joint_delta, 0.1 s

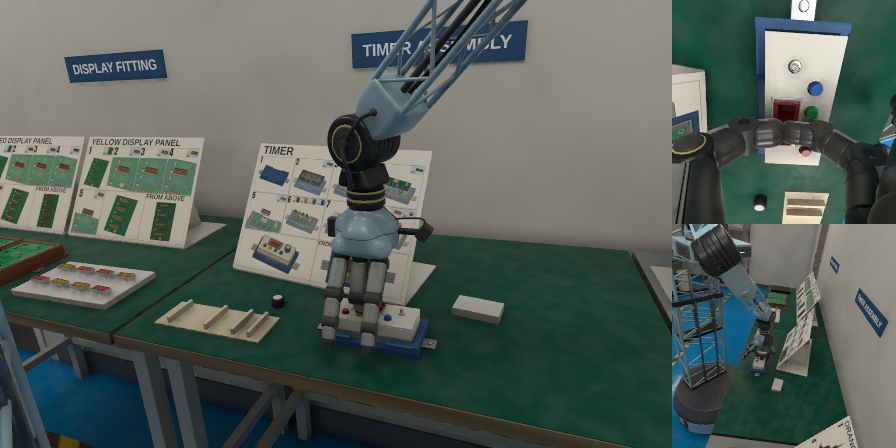R joints 26 93 35 118 53 -45 70, 451 107 830, 0 0 -100, -78 -63 0, 0, tips 0 -11 155, 30 109 169, 0 6 157, -30 108 169. Torso joints 871. Base. Camera 86 -453 1216, 46 82 -34, 86 -50 -5

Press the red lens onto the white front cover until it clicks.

R499506496493500502498501t500509497i500492505m500484493r500492505 T499 B500500500
